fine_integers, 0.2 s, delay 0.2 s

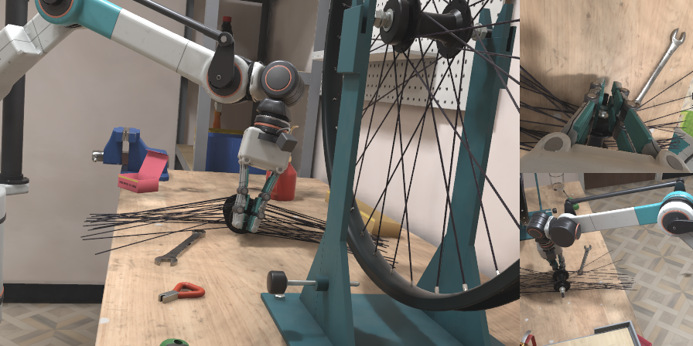R 785 131 43, -2 -28 -96, -75 -63 20, 14. Camera 1303 -672 275, -52 84 -15, 84 54 10
78467,13118,4317,26173,-11887,1387,1408

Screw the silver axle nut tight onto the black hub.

78422,13081,4271,26171,-11888,1401,2907
